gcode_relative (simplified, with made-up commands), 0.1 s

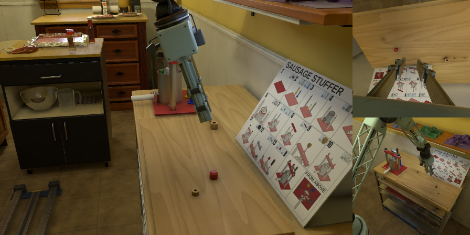R 859 -153 1037, 33 -9 -94, 23 97 -2, 44. Base. Camera 656 -946 1378, 14 90 -41, 99 -16 -1

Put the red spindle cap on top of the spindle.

G91 G1 X1.8 Y-19.6 Z-13.9 A1.6 B3.5 C-3.0 S43.6
